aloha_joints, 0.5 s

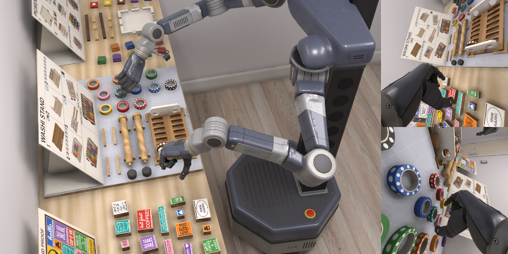R joints 38 58 -77 69 81 -36 -89, 669 -117 57, 71 -1 -70, 4 100 2, 40, tips 15 9 124, 15 84 125, 6 43 74, -10 40 66, -22 39 60. L joints 77 72 -74 97 75 -66 -33, 521 369 162, 22 26 -94, -75 66 0, 34, tips 15 -13 124, 15 -80 126, 6 -44 74, -10 -40 66, -21 -39 60. Torso joints 545. Base. Camera 567 1299 1476, -7 -64 -77, -99 13 -2
[1.344, 1.259, -1.290, 1.689, 1.305, -1.151, -0.582, 0.35, 0.015, -0.013, 0.124, 0.015, -0.080, 0.126, 0.006, -0.044, 0.074, -0.010, -0.040, 0.066, -0.021, -0.039, 0.060, 0.668, 1.013, -1.342, 1.206, 1.419, -0.637, -1.559, 0.42, 0.015, 0.009, 0.124, 0.015, 0.084, 0.125, 0.006, 0.043, 0.074, -0.010, 0.040, 0.066, -0.022, 0.039, 0.060, 0.545, 0.000, 0.000, 0.000]

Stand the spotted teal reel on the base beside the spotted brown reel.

[1.343, 1.259, -1.290, 1.689, 1.305, -1.151, -0.582, 0.35, 0.015, -0.013, 0.124, 0.015, -0.081, 0.126, 0.006, -0.043, 0.074, -0.010, -0.040, 0.066, -0.021, -0.039, 0.060, 0.670, 0.992, -1.345, 1.192, 1.420, -0.622, -1.624, 0.42, 0.015, 0.009, 0.124, 0.016, 0.084, 0.125, 0.006, 0.043, 0.074, -0.010, 0.040, 0.065, -0.021, 0.039, 0.060, 0.545, 0.000, 0.000, 0.000]
